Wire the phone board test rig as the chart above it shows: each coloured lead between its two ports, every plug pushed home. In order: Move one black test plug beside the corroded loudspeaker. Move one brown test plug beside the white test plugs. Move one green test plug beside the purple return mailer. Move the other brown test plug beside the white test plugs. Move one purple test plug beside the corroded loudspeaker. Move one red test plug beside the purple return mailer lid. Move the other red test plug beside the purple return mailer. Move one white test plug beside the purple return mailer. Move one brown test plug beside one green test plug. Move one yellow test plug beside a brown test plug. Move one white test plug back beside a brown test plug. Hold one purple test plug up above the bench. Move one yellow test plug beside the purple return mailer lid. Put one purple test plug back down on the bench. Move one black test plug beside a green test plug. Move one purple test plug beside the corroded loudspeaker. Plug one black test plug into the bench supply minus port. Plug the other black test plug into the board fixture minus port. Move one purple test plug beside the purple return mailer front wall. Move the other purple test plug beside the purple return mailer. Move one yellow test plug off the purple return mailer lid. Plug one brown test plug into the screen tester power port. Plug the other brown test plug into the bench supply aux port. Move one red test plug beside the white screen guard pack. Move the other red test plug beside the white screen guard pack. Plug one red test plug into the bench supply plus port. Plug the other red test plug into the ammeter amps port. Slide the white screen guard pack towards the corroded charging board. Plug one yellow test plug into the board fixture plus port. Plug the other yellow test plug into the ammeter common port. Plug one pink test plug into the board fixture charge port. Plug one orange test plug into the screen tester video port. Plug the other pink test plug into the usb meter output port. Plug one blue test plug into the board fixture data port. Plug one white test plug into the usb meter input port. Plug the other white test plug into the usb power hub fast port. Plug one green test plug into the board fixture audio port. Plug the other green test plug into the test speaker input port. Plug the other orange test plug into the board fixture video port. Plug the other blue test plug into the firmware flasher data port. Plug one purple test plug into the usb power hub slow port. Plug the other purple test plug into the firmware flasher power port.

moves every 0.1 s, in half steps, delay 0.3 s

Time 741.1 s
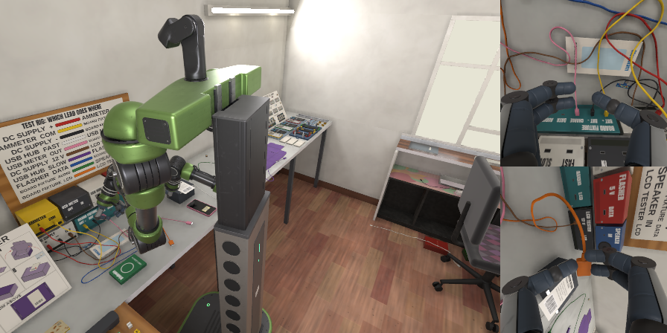C530 R388698534430549551457413524011t500484627i512510629m488516630e502680498 L348711485490599511436502423021t500520629i512481631m488482631e414680426

R458512527540438459500
R462540527535442450500
R470558532529444445500
R475564535526446443500
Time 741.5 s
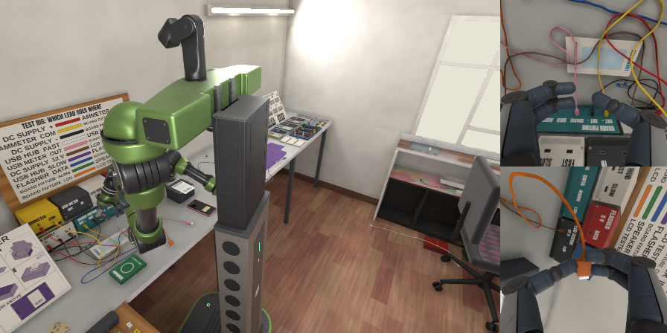C530 R379692537420549534444419483011t500484627i512510629m488516630e491683498 L348711485490599511436502423021t500520629i512481631m488482631e414680426

R481564538520450442500
R487560539517452444500
R491554541513456445500
R495548540509458447500
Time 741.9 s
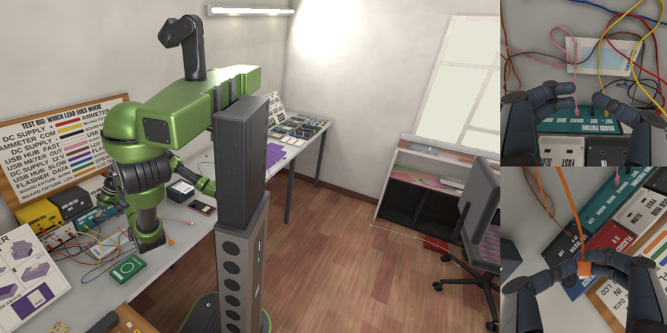C530 R373700542427566519435443450011t500484627i512510629m488516630e479686500 L348711485490599511436502423021t500520629i512481631m488482631e414680426

R499540540505462448500
R501532538502464450500
R505526537502468456500
R506520533501472460500
